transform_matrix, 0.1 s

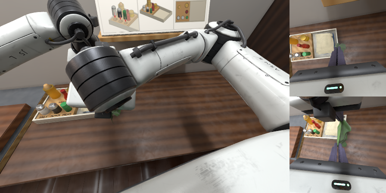R 395 34 1012, 55 18 -81, -17 -93 -31, 7. L 527 15 1013, 40 -6 -91, -17 -98 -1, 2. Base. Head -19 49. Camera 144 -25 1304, 62 -21 -75, -32 -95 0
right matrix: 0.816 -0.166 0.554 0.395 -0.309 -0.935 0.175 0.034 0.489 -0.314 -0.814 1.012; gripper: 0.007
left matrix: 0.899 -0.174 0.402 0.527 -0.165 -0.985 -0.059 0.015 0.406 -0.014 -0.914 1.013; gripper: 0.002
base: 0.000 0.000 0.000
head: -0.328 0.850

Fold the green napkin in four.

right matrix: 0.811 -0.162 0.562 0.405 -0.323 -0.925 0.199 0.062 0.488 -0.343 -0.803 1.013; gripper: 0.005
left matrix: 0.900 -0.174 0.399 0.537 -0.167 -0.985 -0.052 0.043 0.402 -0.020 -0.915 1.015
head: -0.327 0.850
